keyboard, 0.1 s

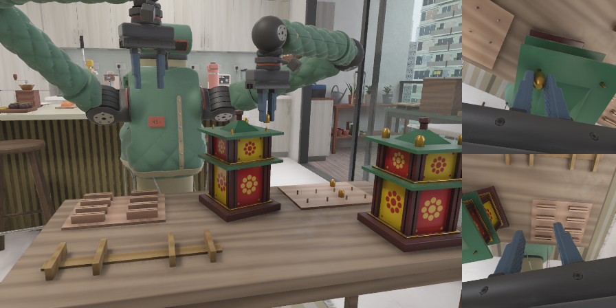R -182 7 747, 0 100 0, -87 0 -49, 40. L 96 94 873, 0 100 0, -87 0 -49, 16. Camera 1115, 0 22 98, 100 -1 0

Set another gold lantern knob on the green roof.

L> f5 x16
